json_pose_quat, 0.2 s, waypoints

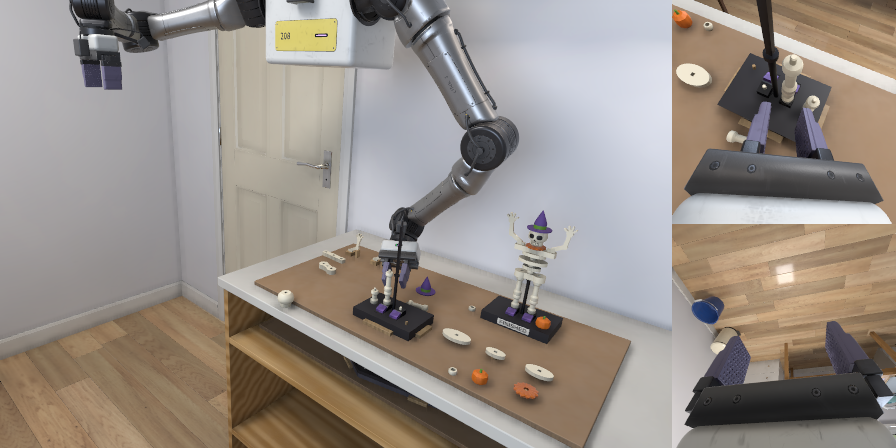R 448 -304 1320, 0 0 -100, 0 100 0, 94. L 46 295 889, 73 32 -60, 31 -94 -13, 33. Base. Camera 920 828 1366, -73 -61 -32, -65 75 5
{"right": {"position": [0.448, -0.304, 1.320], "rotation": [0.000, 0.000, 1.000, 0.000], "gripper": 0.094}, "left": {"position": [0.046, 0.295, 0.889], "rotation": [0.126, -0.889, -0.112, -0.427], "gripper": 0.033}, "base": [0.000, 0.000, 0.000]}

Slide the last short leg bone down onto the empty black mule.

{"left": {"position": [0.050, 0.270, 0.892], "rotation": [0.178, -0.851, -0.244, -0.429]}, "base": [0.000, 0.000, -0.001]}
